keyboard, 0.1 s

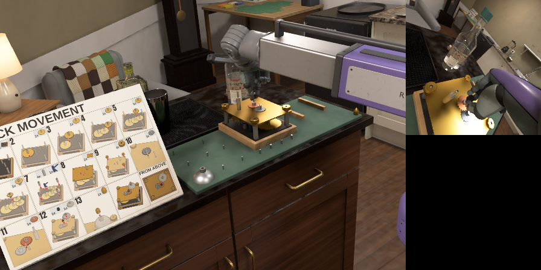R 96 465 1164, 5 100 4, 41 -5 91, 8, tips 15 36 122, 24 60 122, 6 59 123, -8 29 66, -17 30 59. Base. Camera 599, -5 45 89, 99 12 0

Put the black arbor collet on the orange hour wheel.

> x8
